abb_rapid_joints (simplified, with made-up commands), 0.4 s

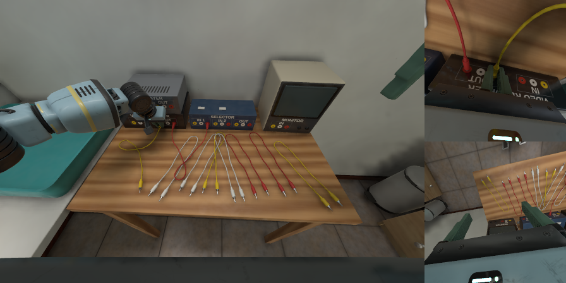R joints 162 61 -95 106 -59 115 -129, 401 -333 371, 0 0 -100, 0 100 0, 110. L joints 116 36 -98 78 72 -63 48, 684 238 46, 41 -1 -91, 1 100 0, 10. Torso joints 380. Base. Head 0 49. Camera 203 0 480, 66 0 -75, 0 -100 0
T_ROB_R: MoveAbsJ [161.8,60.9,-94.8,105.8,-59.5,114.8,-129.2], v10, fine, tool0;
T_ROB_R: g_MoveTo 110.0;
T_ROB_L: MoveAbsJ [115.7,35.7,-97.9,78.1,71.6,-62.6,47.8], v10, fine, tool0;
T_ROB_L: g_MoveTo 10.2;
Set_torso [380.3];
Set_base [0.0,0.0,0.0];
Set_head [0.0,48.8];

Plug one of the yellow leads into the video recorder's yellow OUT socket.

T_ROB_L: MoveAbsJ [115.8,35.8,-97.8,78.4,71.9,-63.0,47.8], v10, fine, tool0;
T_ROB_L: g_MoveTo 21.2;
Set_base [-0.2,0.0,0.0];
